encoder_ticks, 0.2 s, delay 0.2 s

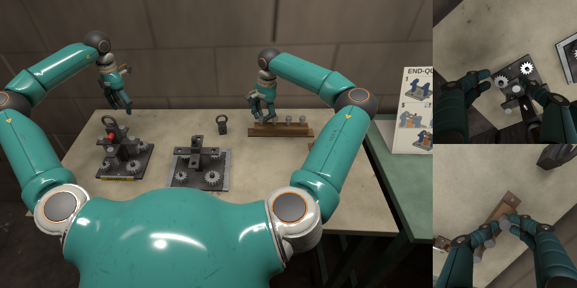R joints 121 65 -82 83 103 -87 5, 597 -205 937, 6 5 -100, 77 64 8, 16, tips 0 -19 146, 12 14 147, -12 15 147. L joints 132 76 -88 84 -70 98 -89, 558 292 1016, 0 0 -100, -58 -81 0, 48, tips 0 33 145, 12 -32 147, -12 -32 147. Torso joints 379. Base. Camera -199 -137 1571, 71 10 -70, 7 -100 -7
3422,2790,1119,2997,3215,1060,2106,16,0,-19,146,12,14,147,-12,15,147,3549,2913,1049,3000,1248,3160,1035,48,0,33,145,12,-32,147,-12,-32,147,379,0,0,2048

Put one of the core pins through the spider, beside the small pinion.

3423,2790,1120,2997,3215,1059,2106,0,0,0,138,12,3,141,-12,1,141,3549,2913,1049,3000,1248,3160,1035,49,0,33,145,12,-33,147,-12,-33,147,379,0,0,2048
